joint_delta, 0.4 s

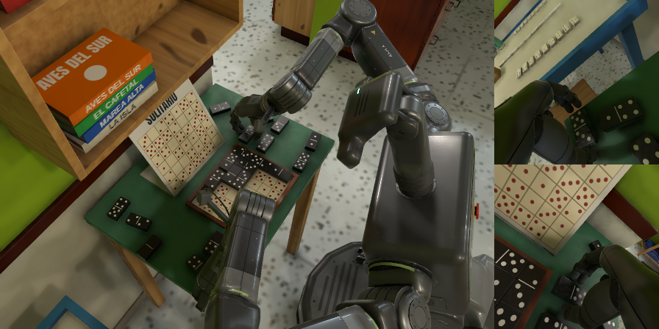R joints 130 49 -96 129 65 -90 92, 530 -176 18, 0 0 -100, 97 -23 0, 36, tips 15 21 125, 23 72 126, 7 72 126, -10 40 66, -22 39 60. L joints 152 40 -119 131 94 -104 154, 453 239 19, 0 0 -100, -28 -96 0, 64, tips 15 -7 125, 24 -86 126, 6 -86 125, -10 -40 66, -21 -39 60. Torso joints 54. Base. Camera 301 473 877, 19 -53 -83, -94 -34 0

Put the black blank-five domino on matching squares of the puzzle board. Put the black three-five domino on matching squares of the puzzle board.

R500500500500500500500488t500506500i500494500m500494500r500500500l500500500 L499500499499499500499492t500497500i500504500m500505500r500500499l500500500 B500500500
